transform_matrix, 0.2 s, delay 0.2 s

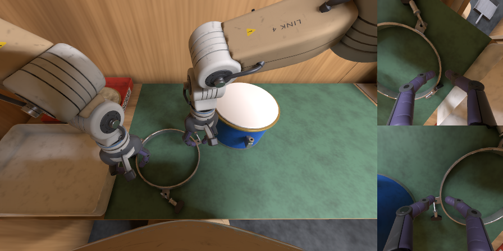R 350 -33 58, 0 0 -100, -26 96 0, 20, tips 0 -19 146, 0 18 146. L 265 158 59, 0 0 -100, -54 84 0, 20, tips 0 19 146, 0 -18 147. Base. Head 0 53. Camera 103 1 485, 59 0 -80, 0 -100 0
right matrix: -0.965 -0.264 -0.001 0.350 -0.264 0.965 0.000 -0.033 0.001 0.001 -1.000 0.058; gripper: 0.020; thumb: 0.000 -0.019 0.146; index: 0.000 0.018 0.146
left matrix: -0.840 -0.542 0.001 0.265 -0.542 0.840 0.004 0.158 -0.003 0.002 -1.000 0.059; gripper: 0.020; thumb: 0.000 0.019 0.146; index: 0.000 -0.018 0.147
base: 0.000 0.000 0.000
head: 0.002 0.930

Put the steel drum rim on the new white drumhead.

right matrix: -0.964 -0.267 -0.002 0.350 -0.267 0.964 0.000 -0.032 0.002 0.001 -1.000 0.048
left matrix: -0.840 -0.542 0.001 0.265 -0.542 0.840 0.003 0.158 -0.003 0.002 -1.000 0.048
head: 0.004 0.930
